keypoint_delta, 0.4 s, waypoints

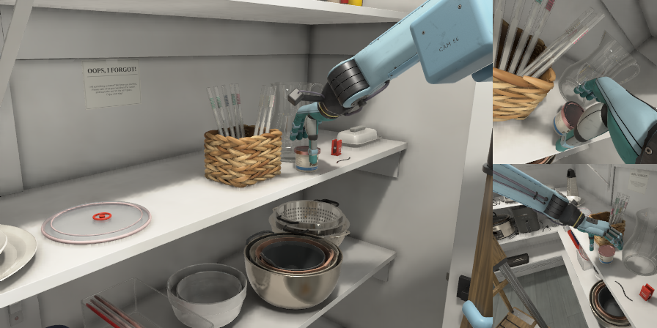R 140 234 1039, -9 95 29, -28 -30 91, 94, tips 15 -7 124, 21 101 125, 4 102 125, -13 102 122, -28 101 104. Camera 1614, 0 26 97, 100 0 0

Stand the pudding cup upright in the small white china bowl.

R507521511501498505502502495t500502500i500497500m500497500r500496500l499502500
